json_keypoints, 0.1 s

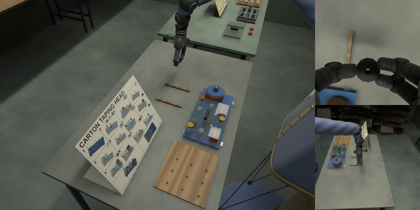R 793 -203 150, 1 0 -100, 31 -95 0, 29, tips 0 -28 158, 15 24 160, -15 23 160. Base. Camera 285 739 903, 39 -57 -73, -82 -57 0
{"arm": {"points": [791.4, -203.6, 270.0, 785.3, -179.5, 150.0, 800.3, -226.6, 150.0], "thumb": [0.0, -28.1, 158.4], "index": [15.2, 24.3, 159.8], "middle": [-15.2, 23.5, 160.0]}, "base": [0.0, 0.0, 0.000]}

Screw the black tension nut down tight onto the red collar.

{"arm": {"points": [732.7, -197.3, 270.7, 723.5, -182.3, 150.7, 740.7, -212.4, 150.6], "thumb": [0.0, -21.2, 156.2], "index": [15.2, 17.5, 157.1], "middle": [-15.2, 17.7, 158.0]}, "base": [-0.1, -0.1, 0.000]}
